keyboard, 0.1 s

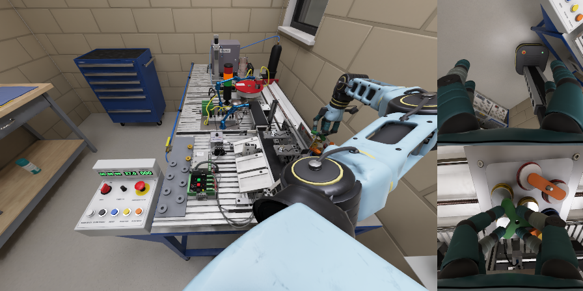R 474 442 519, 0 100 -1, -2 -1 -100, 14, tips 18 -15 130, 19 15 131, -19 16 131, -19 -15 130. L -445 267 -68, 0 100 0, 70 0 72, 112, tips 19 66 131, 19 -66 131, -19 -66 131, -19 66 131. Base. Head -46 46. Camera 571, 0 72 70, 100 0 0

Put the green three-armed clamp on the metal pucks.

R> x14
